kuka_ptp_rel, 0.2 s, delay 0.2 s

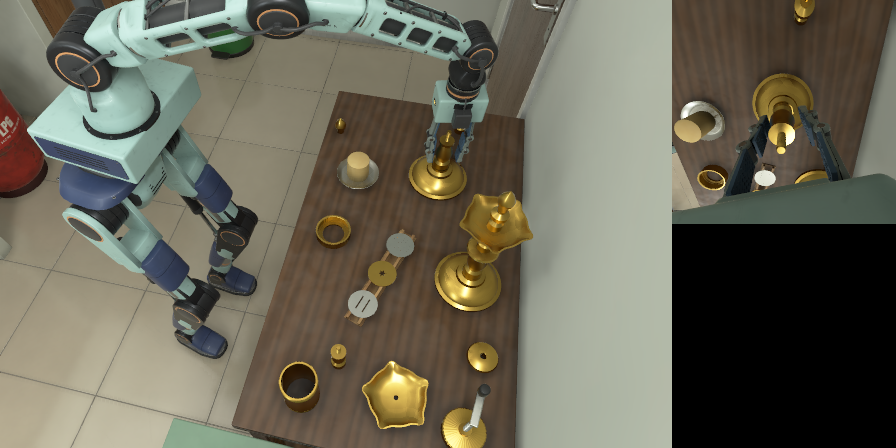R joints -12 66 21 53 -21 64 -80, 651 238 94, 0 1 -100, 94 35 0, 52. Torso joints 406. Base. Camera 676 -526 932, -19 51 -84, 94 34 -1

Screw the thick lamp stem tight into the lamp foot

PTP_REL {A1 1.65, A2 0.34, A3 3.73, A4 0.88, A5 -4.01, A6 -0.08, A7 -21.15}
